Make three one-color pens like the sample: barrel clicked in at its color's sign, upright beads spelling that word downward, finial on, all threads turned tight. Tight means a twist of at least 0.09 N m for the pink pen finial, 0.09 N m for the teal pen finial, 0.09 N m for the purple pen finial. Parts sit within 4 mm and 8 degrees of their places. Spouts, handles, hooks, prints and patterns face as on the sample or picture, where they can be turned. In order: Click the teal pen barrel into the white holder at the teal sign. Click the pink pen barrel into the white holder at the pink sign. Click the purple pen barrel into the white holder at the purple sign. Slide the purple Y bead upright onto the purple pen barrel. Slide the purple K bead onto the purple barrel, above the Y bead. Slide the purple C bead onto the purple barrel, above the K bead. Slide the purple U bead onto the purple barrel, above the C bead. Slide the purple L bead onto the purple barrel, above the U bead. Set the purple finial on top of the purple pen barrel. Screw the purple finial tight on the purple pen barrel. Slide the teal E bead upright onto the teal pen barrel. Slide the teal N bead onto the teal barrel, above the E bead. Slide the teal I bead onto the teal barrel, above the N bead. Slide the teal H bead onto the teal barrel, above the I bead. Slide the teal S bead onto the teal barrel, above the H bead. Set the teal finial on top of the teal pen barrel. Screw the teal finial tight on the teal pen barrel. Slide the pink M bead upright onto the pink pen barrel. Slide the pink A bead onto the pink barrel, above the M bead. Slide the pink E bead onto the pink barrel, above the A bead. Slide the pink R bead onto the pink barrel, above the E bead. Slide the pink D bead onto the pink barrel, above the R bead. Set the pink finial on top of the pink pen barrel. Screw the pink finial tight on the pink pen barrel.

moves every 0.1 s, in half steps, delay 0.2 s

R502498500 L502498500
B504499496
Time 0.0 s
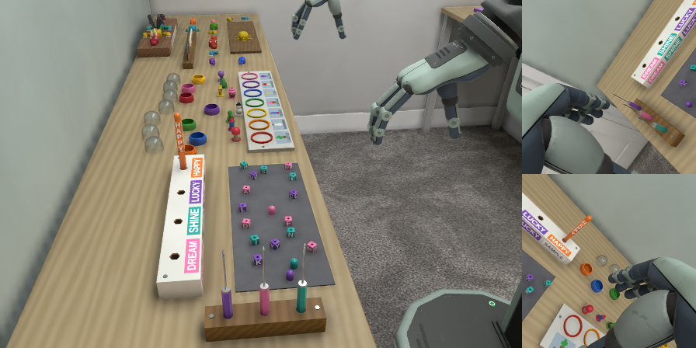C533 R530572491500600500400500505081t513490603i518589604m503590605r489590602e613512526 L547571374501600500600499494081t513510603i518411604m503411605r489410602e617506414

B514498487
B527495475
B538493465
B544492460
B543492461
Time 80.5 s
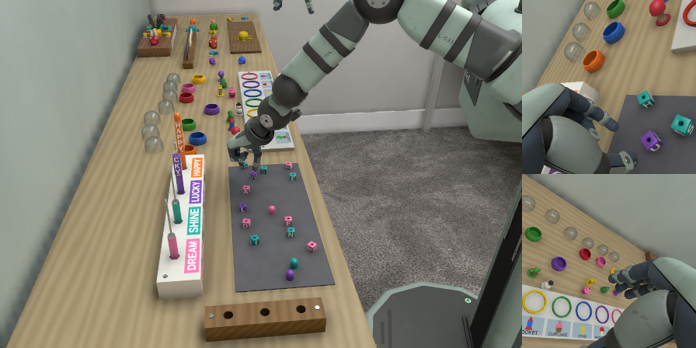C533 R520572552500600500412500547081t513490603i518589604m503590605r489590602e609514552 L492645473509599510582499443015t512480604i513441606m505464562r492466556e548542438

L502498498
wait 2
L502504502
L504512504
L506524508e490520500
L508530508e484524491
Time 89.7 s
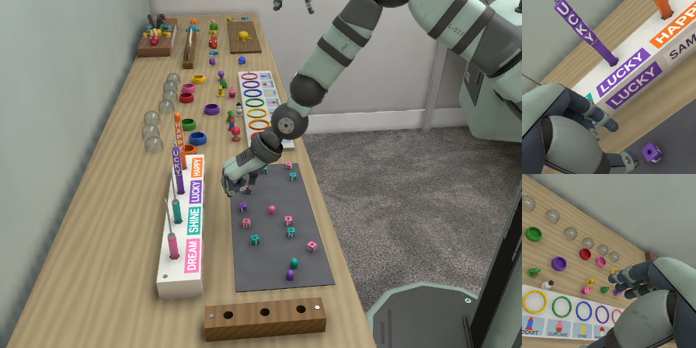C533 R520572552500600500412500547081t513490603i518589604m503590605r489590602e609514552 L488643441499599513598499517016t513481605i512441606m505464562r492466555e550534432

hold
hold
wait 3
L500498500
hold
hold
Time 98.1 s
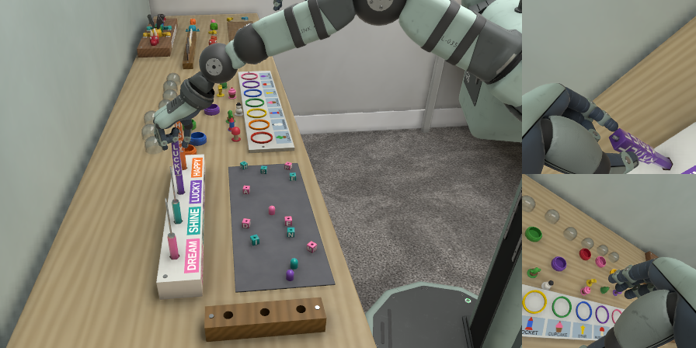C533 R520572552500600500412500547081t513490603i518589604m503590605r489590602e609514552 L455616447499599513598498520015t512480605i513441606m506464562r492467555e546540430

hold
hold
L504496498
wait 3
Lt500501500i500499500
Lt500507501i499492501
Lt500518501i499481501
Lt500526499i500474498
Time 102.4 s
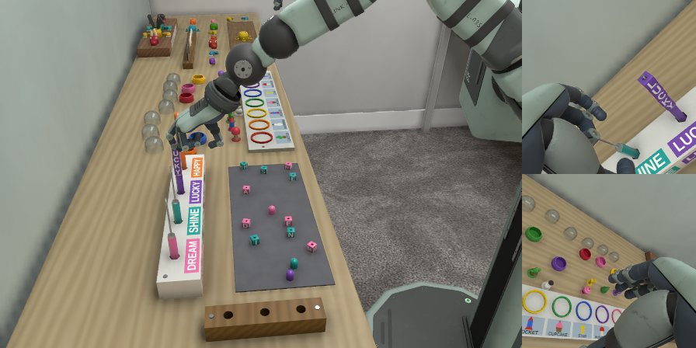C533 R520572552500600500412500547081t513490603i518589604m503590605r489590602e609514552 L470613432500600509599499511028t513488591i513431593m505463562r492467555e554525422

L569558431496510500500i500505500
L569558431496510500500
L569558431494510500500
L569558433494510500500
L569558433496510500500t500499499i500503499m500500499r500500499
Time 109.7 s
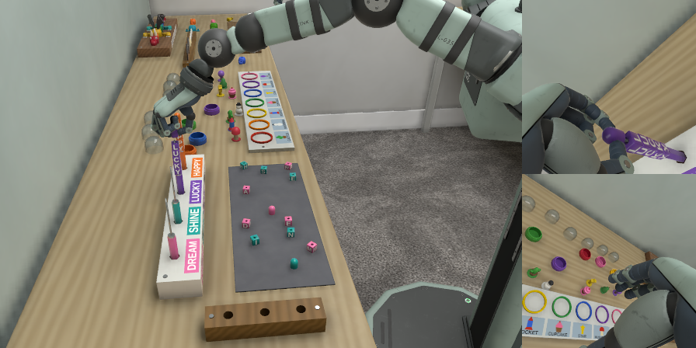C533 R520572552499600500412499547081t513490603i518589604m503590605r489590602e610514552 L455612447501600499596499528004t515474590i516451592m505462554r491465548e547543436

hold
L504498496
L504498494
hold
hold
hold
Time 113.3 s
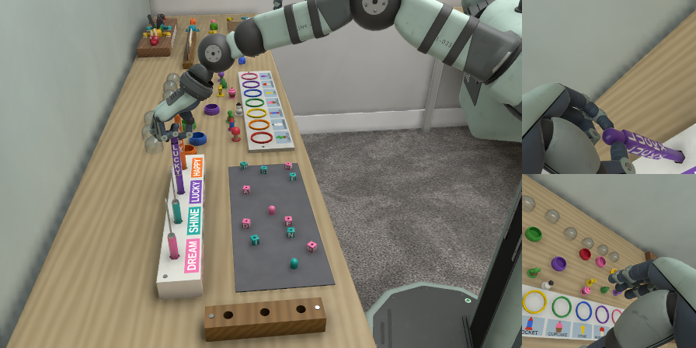C533 R520572552500600500412500547081t513490603i518589604m503590605r489590602e609514552 L455614447501600499596499528006t514474591i515448592m505464562r491466556e547544436

Lt500498498i500503497m500500498r500500498
Lm500500497
Lt501495498i501504498r500500497
Lt501496499m500500497
Lm500500497r500500498
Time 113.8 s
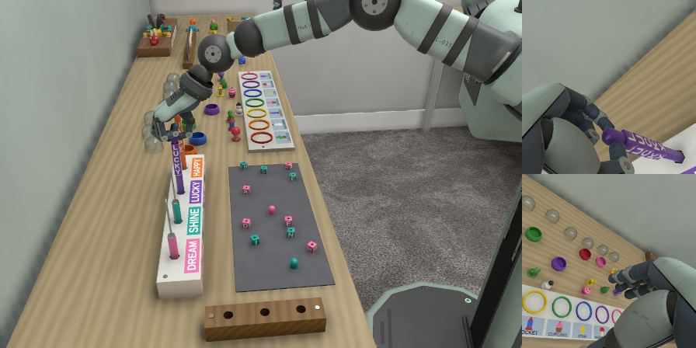C533 R520572552500600500412500547081t513490603i518589604m503590605r489590602e609514552 L455615447501600499596499528005t514474590i515450591m505464560r491466554e547544436

Lr500500498
Lm500500497r500500498
hold
Lm500499498r500499498
hold
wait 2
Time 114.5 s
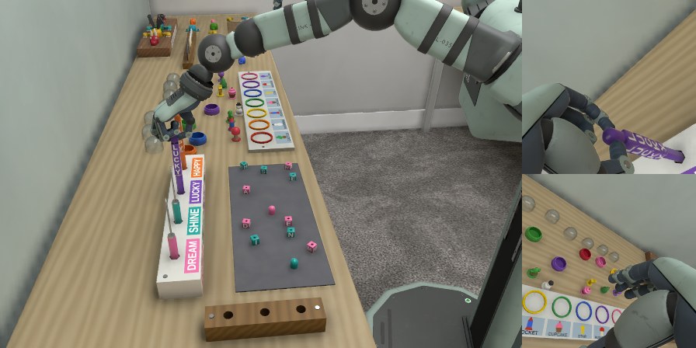C533 R520572552500600500412500547081t513490603i518589604m503590605r489590602e609514552 L455615447501600499596499528004t515474590i516451591m505463555r491466550e547544436

Lr500499499
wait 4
Lt500498499i500501499m500500501r500500501
Lt500502500i500496500m500500502r500500502
Lt500503500i500495500m500500503
Lt501502500r500501502
Li499498500m500500502r500501502
hold
Lt501500500i499501500m500500502
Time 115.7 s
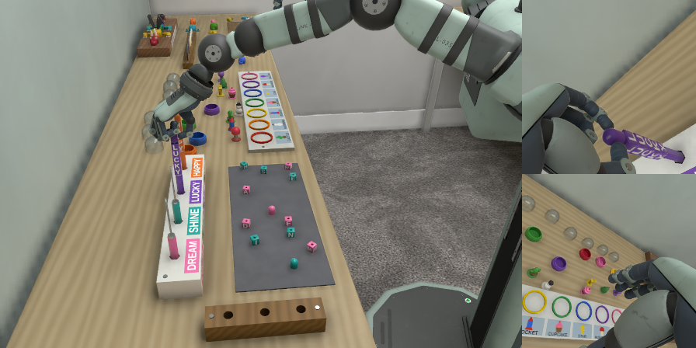C533 R520572552500600500412500547081t513490603i518589604m503590605r489590602e609514552 L455614447501600499596499528009t515476590i515446591m505463557r491464550e547544436

Lt500498499i500504499r500500501
Lt500495499i501507499
Lt500493498i501509498r500500501
Lt499494499
Li501506498m500500501r500500501
Lt498495499i502506498
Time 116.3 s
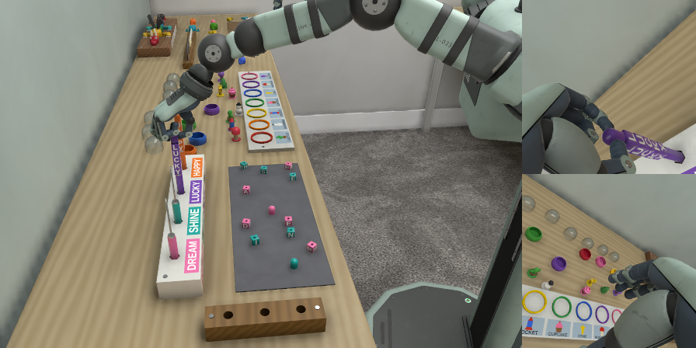C533 R520572552500600500412500547081t513490603i518589604m503590605r489590602e609514552 L455614447501600499596499528005t516474590i515450591m505463559r491465552e547544436

Lt497495498
Lt497494498i503506497
Lt497494498
Lt497493498i502507497
Li501507497
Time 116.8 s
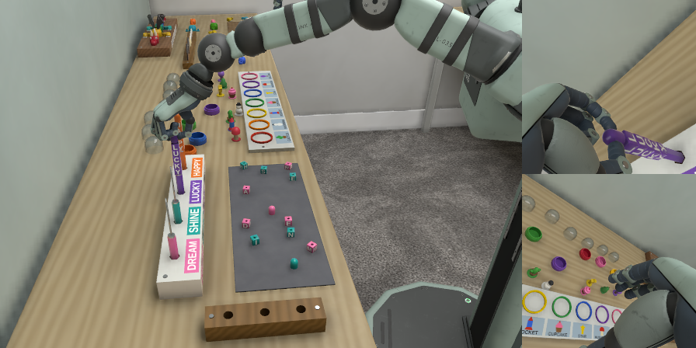C533 R520572552500600500412500547081t513490603i518589604m503590605r489590602e609514552 L455614447501600499596499528003t513473590i517451592m505463560r491465553e547544436

Lt499493498
Lt497499500i502501500
Lt496502500i503498500
Lt497503500i503497500
Lt500503500i501496500
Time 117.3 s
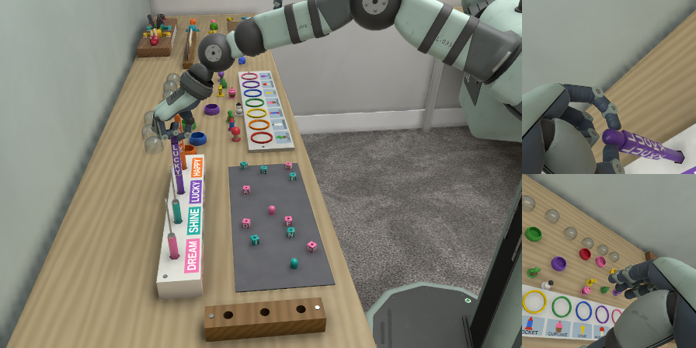C533 R520572552500600500412500547081t513490603i518589604m503590605r489590602e609514552 L455614447501600499596499528001t507471590i522453592m505463560r491465553e547544436

Lt505503500i496495500
Lt510503500i492496500
Lt510503500i491497500
Lt507500499i494501499
Lt503497499i498505499
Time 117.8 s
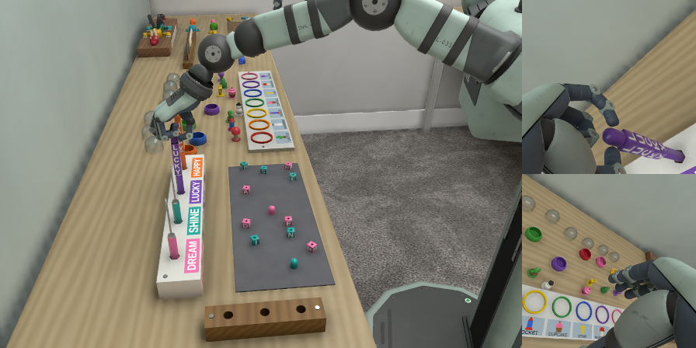C533 R520572552500600500412500547081t513490603i518589604m503590605r489590602e609514552 L455615447501600499596499528007t509475590i521447592m505463560r491465553e547544436

Lt501493499i501509498
Lt499493499i501508498
hold
Lt498495499i501506498
Lt498495498
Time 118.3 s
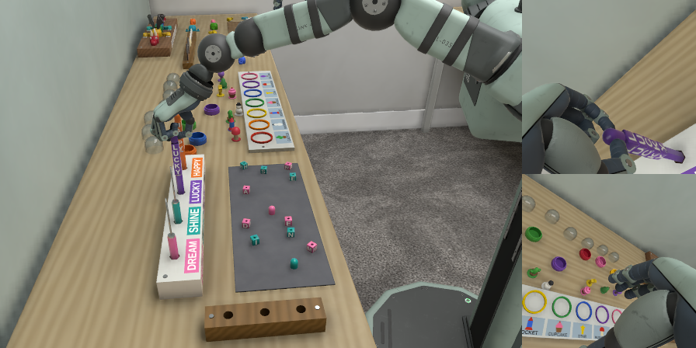C533 R520572552500600500412500547081t513490603i518589604m503590605r489590602e609514552 L455614447501600499596499528004t516473590i516450591m505463560r491465553e547544436

Lt497495498i503506497
Lt497494498i503507497
Lt497493498i503507497
Lt498493498
Lt499493498i500507497
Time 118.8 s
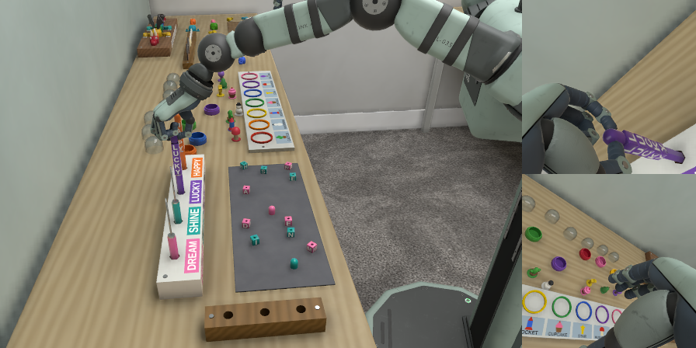C533 R520572552500600500412500547081t513490603i518589604m503590605r489590602e609514552 L455614447501600499596499528003t512473590i518451592m505463560r491465553e547544436

Lt498499500i502502500
Lt497501500i503499500
Lt496503500i503497500
Lt498503500
L502498498t503503500i498496500
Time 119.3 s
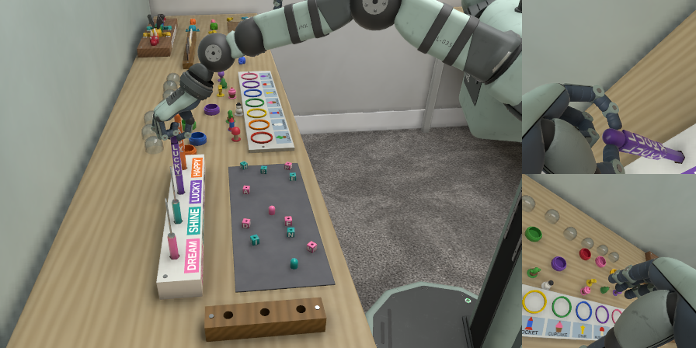C533 R520572552500600500412500547081t513490603i518589604m503590605r489590602e609514552 L455614447501600499596499528001t507472590i523453592m505463560r491465553e547544436

Lt508503500i493496500
Lt510503500i490496500
Lt508501500i493499500
Lt504498500i496503499
Lt501494499i500507498
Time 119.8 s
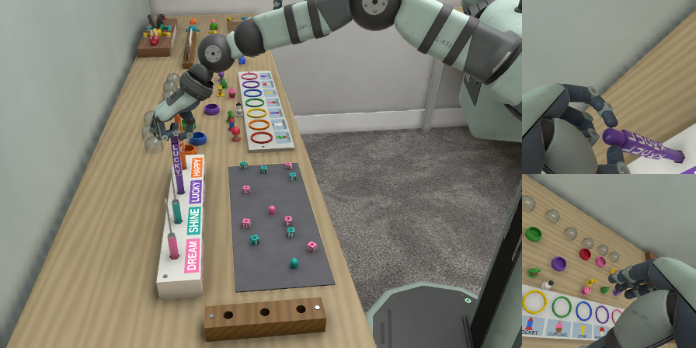C533 R520572552500600500412500547081t513490603i518589604m503590605r489590602e609514552 L455614447501600499596499528008t512476590i519447592m505463560r491465553e547544436

Lt500493498i501509498
Lt499494498i501507498
Lt498495498
Li502506497
Lt498495498
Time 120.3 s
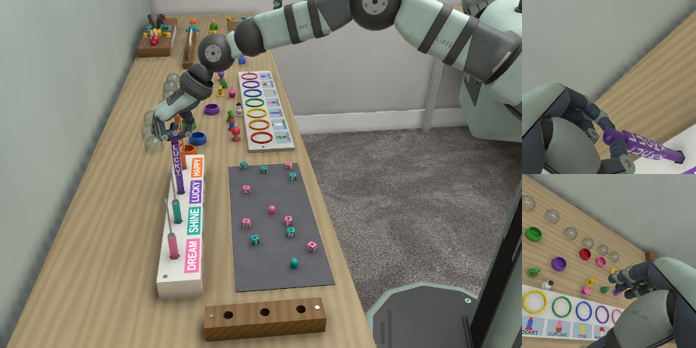C533 R520572552500600500412500547081t513490603i518589604m503590605r489590602e609514552 L455614447501600499596499528004t515473590i515450592m505463560r491465553e547544436

Lt497494498i503506497
Li502507497
Lt497493498i502507497
hold
Lt499493498i500507497
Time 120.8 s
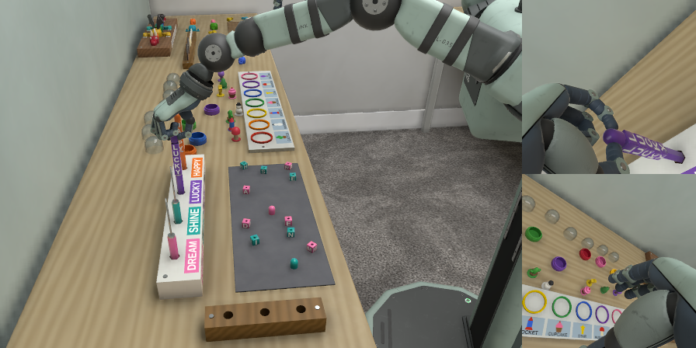C533 R520572552500600500412500547081t513490603i518589604m503590605r489590602e609514552 L455614447501600499596499528003t511472590i520451592m505463560r491465553e547544436

Lt497500501i502500500
Lt496503500i503497500
hold
Lt501504500i500496500
Lt507503500i495496500
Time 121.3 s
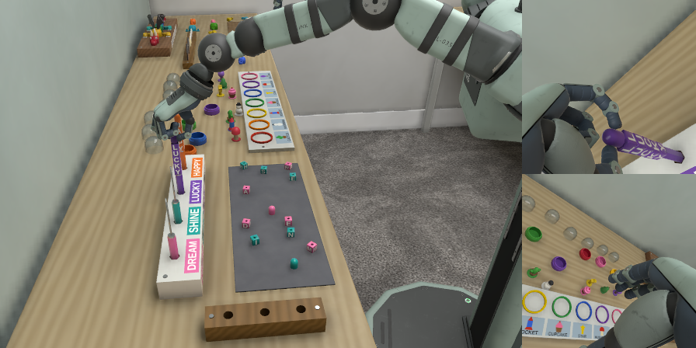C533 R520572552500600500412500547081t513490603i518589604m503590605r489590602e609514552 L455614447501600499596499528002t505472590i524451592m505463560r491465553e547544437

Lt510503500i491496500
Lt510502500i492498500
Lt506499500i495502500
Lt502496499i499506498
Lt500493499i500508498
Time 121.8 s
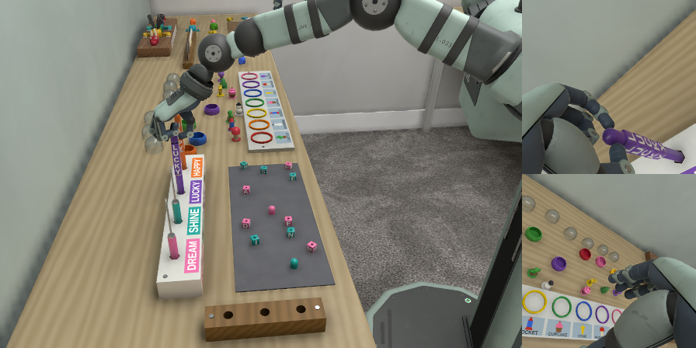C533 R520572552500600500412500547081t513490603i518589604m503590605r489590602e609514552 L455614447501600499596499528009t515476590i516446592m505463560r491465553e547544436

Lt499494499i501507498
Lt499495499
Lt498495499i502506498
hold
Lt497494498i503506497
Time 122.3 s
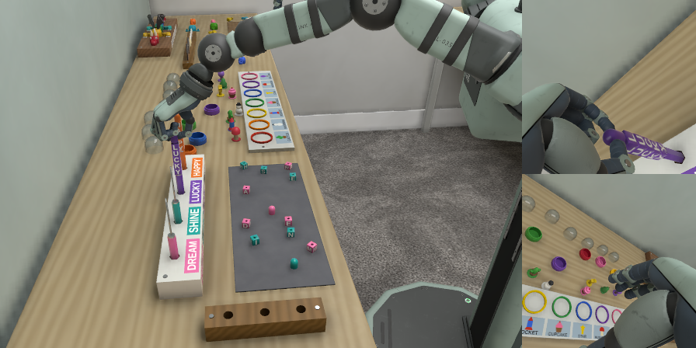C533 R520572552500600500412500547081t513490603i518589604m503590605r489590602e609514552 L455614447501600499596499528004t515473590i515450592m505463560r491465553e547544436

Lt497494497i502507497
Lt497493498i502507497
Lt498493498i501507497
hold
Lt498499500i502501500
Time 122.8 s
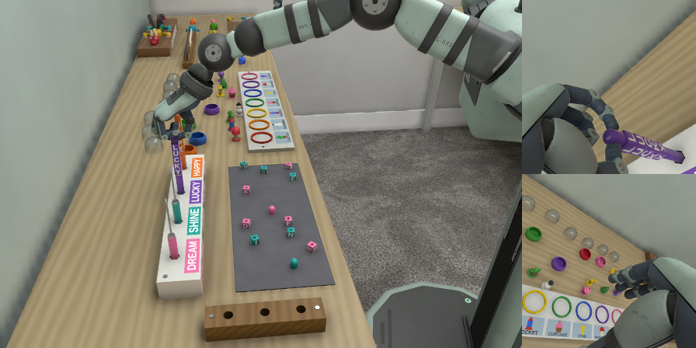C533 R520572552500600500412500547081t513490603i518589604m503590605r489590602e609514552 L455614447501600499596499528002t510472590i520452592m505463560r491465553e547544436

Lt497502500i503498500
Lt496503500i503497500
Lt499503500i502496500
Lt504503500i497496500
Lt509503500i492496500
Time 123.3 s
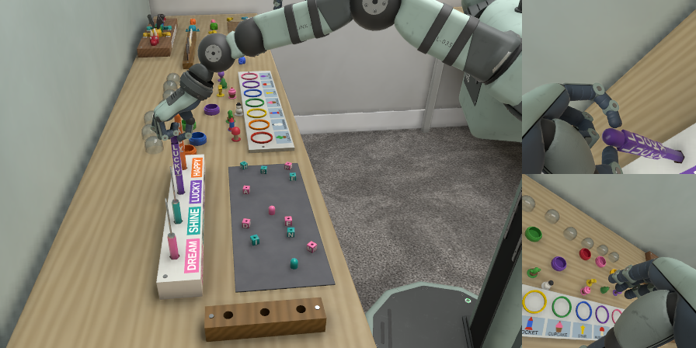C533 R520572552500600500412500547081t513490603i518589604m503590605r489590602e609514552 L455614447501600499596499528003t505473590i524451592m505463560r491465553e547544437

Lt510503500i490497500
Lt507501499i493500499
Lt503497499i497504499
Lt501494499i501508498
Lt500493499i501508498
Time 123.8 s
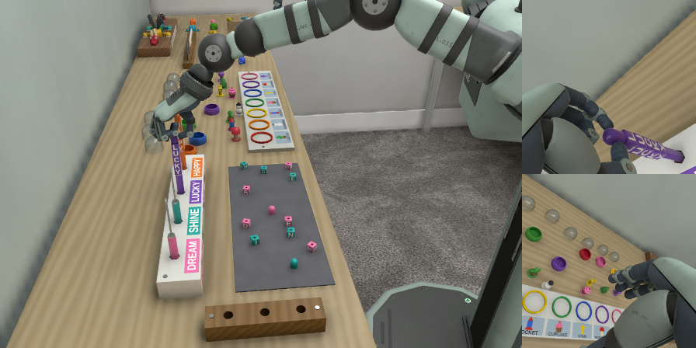C533 R520572552500600500412500547081t513490603i518589604m503590605r489590602e609514552 L455614447501600499596499528009t515476590i515447591m505463560r491465553e547544436

Lt499495499i501507498
hold
Lt498495498i502506498
Lt497494498i503506498
Lt497494498
